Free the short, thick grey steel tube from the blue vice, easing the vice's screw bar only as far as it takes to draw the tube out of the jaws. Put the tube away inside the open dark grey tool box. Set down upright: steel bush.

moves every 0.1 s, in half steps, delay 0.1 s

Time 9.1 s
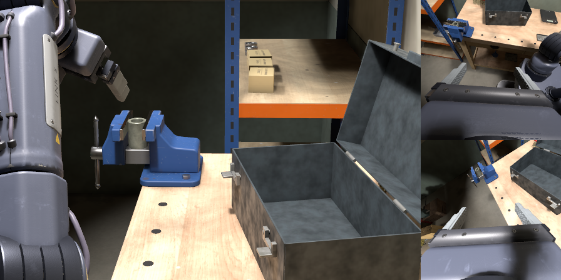C519 R457561484513560579590526465110e458584388 L362567538578562506507502400110e286518464

hold
R496500514499502502500
R491502534498506503494
R484506563496510507500
R480510586494514510489
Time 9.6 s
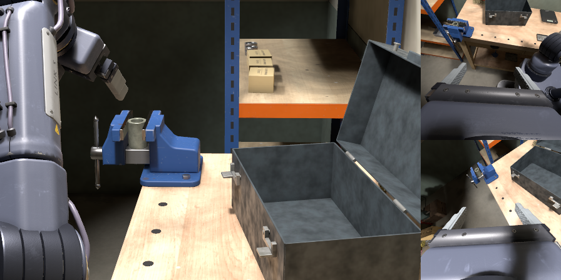C519 R456561489514561578589527462110e458581389 L362567538578562506507502400110e286518464

R477514602492518514500
R474516608491520516488
R474520612491522516500
R474522612491522516495
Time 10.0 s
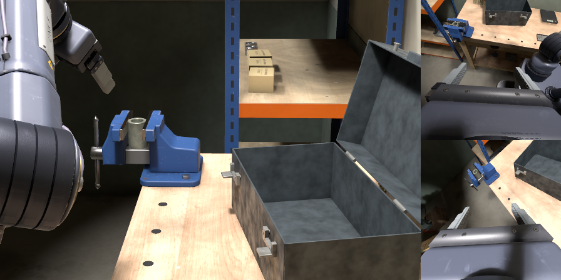C519 R452563506517567572581532451094e457560396 L362567538578562507507502400110e286518464

R474526612493524517500
R475528610493524517495
R472532611492524518500
R473534609489524519496
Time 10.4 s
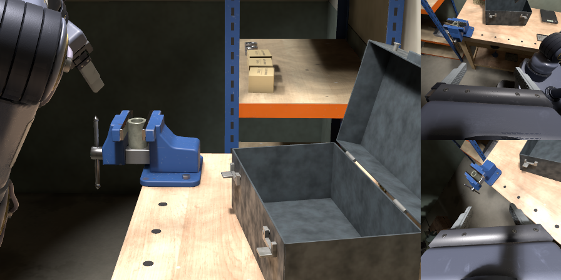C519 R447570532520575563566537435084e452535415 L362567538578562507507502400110e286518464

R474538608489526519500
R475540606489526519495
R473542605491526520500
R474546603491528520495
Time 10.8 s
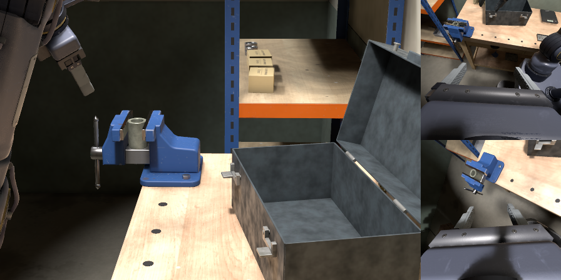C519 R441578554520582553548539421075e448520443 L362568539578562507507502400110e286518464

R475550601491530520500
R475554601488530521495
R475556599488530521500
R474556596490530522497
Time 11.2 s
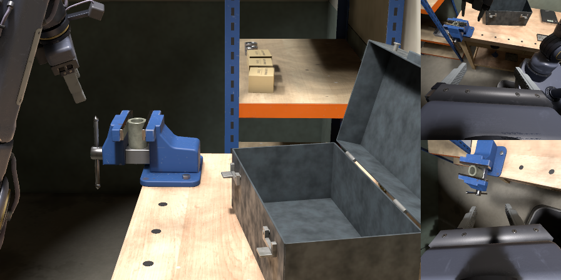C519 R436589575518589541525537410065e443517472 L362568539578562507507502400110e286518464

R477554586490528522500 L499498497
R479550578491526520500
R483540560494518515500
R488528540496514511500
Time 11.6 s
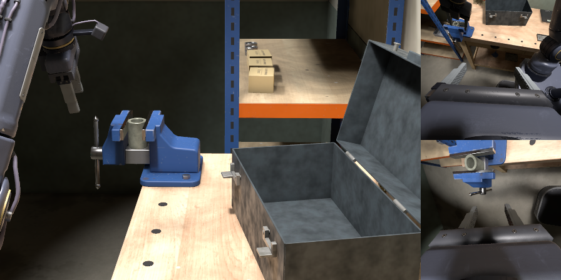C519 R432600592512594531502531405062e438523497 L362567539578562506507502400110e286518464

R493514519
R496504507499504502497
R497500501500500500497
hold
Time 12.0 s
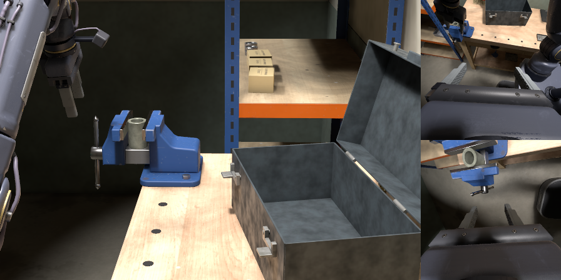C519 R431603597510595529496529404062e437527504 L362567539578562506507502400110e286518464

R501498498
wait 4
R499496497
R500496496
R500496496
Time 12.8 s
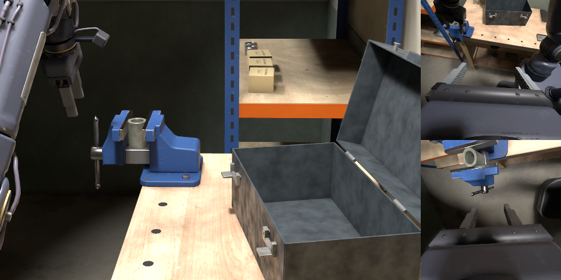C519 R431603597510595529497529404059e437527505 L362567539578562506507502400110e286518464

hold
hold
R506510513
R516522532
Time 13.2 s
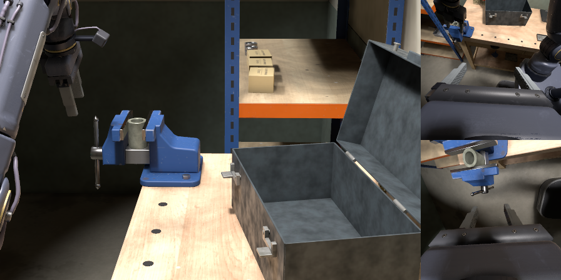C519 R431603596510595529497529404059e437527504 L362567539578562506507502400110e286518464

R524538554
R527548560
R524554554
R519550539
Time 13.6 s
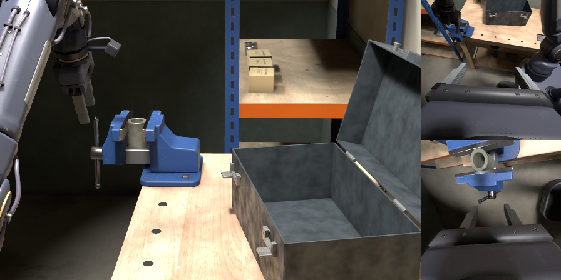C519 R435611607510595529497529404059e437534513 L362567539578562506507502400110e286518464

R510544522
R505538508
R502526489
R502510478
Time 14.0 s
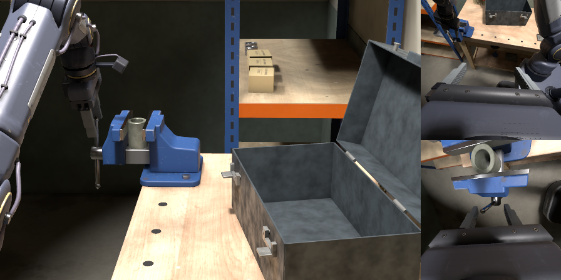C519 R438620612510595529497529404059e437540520 L362567539578562506507502400110e286518464

R499500469
R498502464
R498504460
R498506464
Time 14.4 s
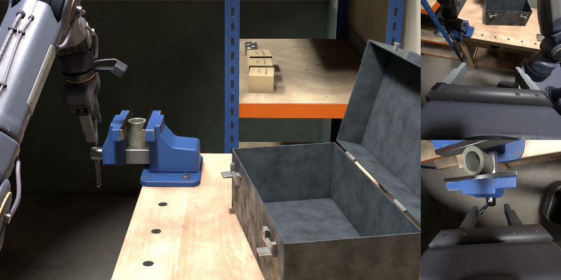C519 R437621607510595530497531405059e438537517 L362567539578562506507502400110e286518464

R498506471
R500504477
R500504484
hold
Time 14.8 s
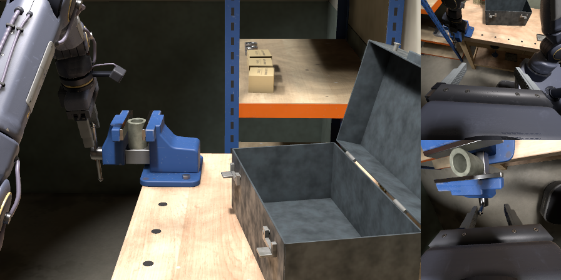C519 R437622602510595529497530405059e438534513 L362567539578562506507502400110e286518464

hold
hold
R499474497497502498500
R504452500494502494500
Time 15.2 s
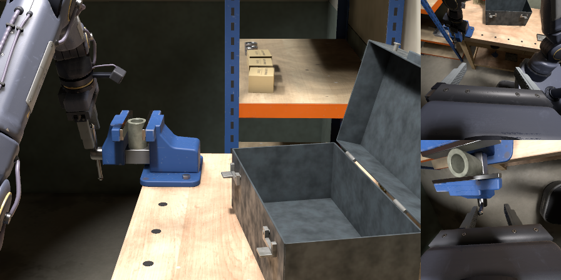C519 R437622601510595529497529404059e439534513 L362567539578562506507502400110e286518464

R522438510487502487500
R543442521479502481500
R564458533473504475500
R575476537472504472500
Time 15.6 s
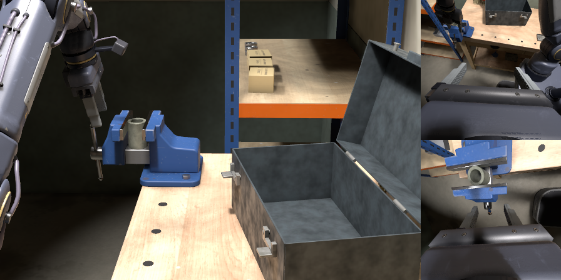C519 R442612604518596520497521402059e436536516 L362567539578562506507502400110e286518464

R572502531475504476500
R565520524481504482500
R547534514
R530540504
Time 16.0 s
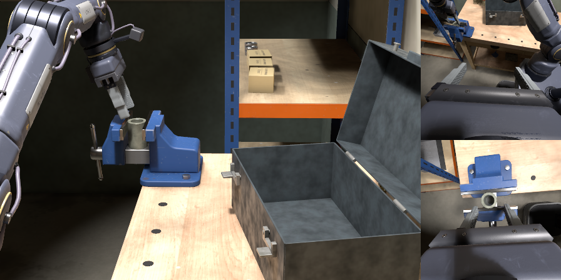C519 R456611610533594502496504400059e432552531 L362567539578562506507502400110e286518464

R520540498501500498500
R515540497
R512536500
R510526499
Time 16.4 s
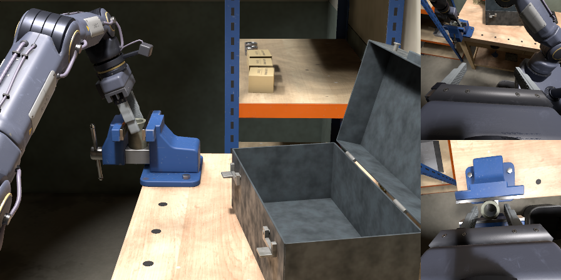C519 R461620611535594501496502400059e433556533 L362567539578562506507502400110e286518463

R505516499
hold
hold
hold
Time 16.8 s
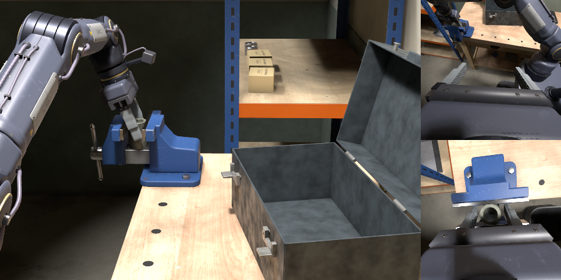C519 R462624611535594501496503400059e434557533 L362567539578562506507502400110e286518464

R499498497500500500460
R501498498500500500460
R501498498500500500460
R499498497500500500460
R499498497500500500490
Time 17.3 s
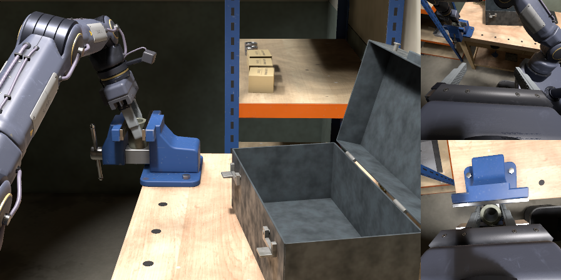C519 R462623611535594501496502400042e434557533 L362567539578562506507502400110e286518464

R499498497500500500490
R499490497500500500490
R499476495
R498456492
R497442485
R498436480
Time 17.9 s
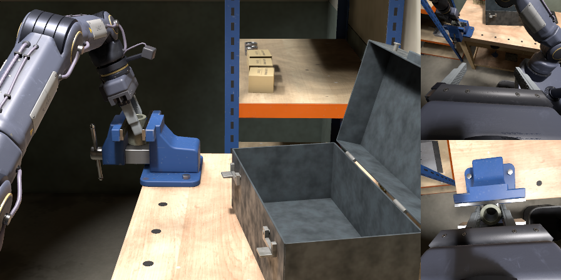C519 R462620611535594500496502400042e434556533 L362567539578562506507502400110e286518464

R498436476
R499442478
R498454483
R498470487
